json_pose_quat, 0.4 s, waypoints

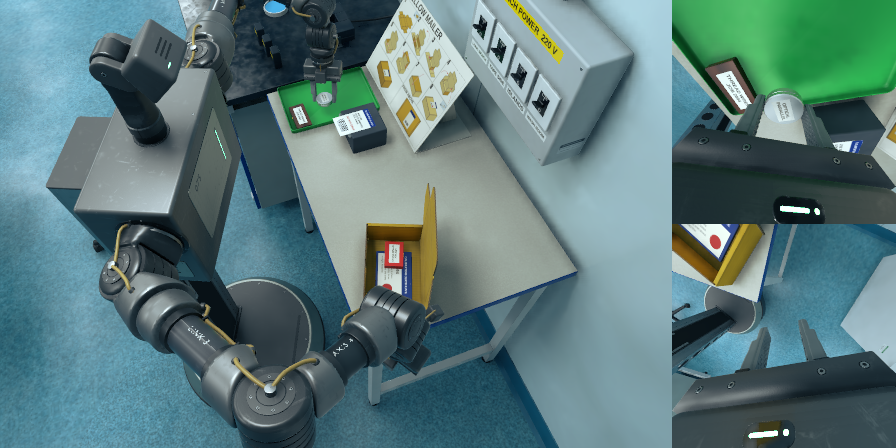R 527 -284 1091, 1 13 -99, 83 -55 -7, 40. L 284 559 956, 0 -21 -98, 100 -7 1, 51. Base. Camera 484 -594 2121, -9 51 -86, 99 9 -5
{"right": {"position": [0.527, -0.284, 1.091], "rotation": [0.056, -0.880, -0.471, -0.034], "gripper": 0.040}, "left": {"position": [0.284, 0.559, 0.956], "rotation": [0.075, 0.727, 0.679, -0.072], "gripper": 0.051}, "base": [0.000, 0.000, 0.000]}

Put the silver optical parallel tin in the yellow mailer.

{"left": {"position": [0.339, 0.520, 1.004], "rotation": [0.073, 0.727, 0.679, -0.076], "gripper": 0.047}}
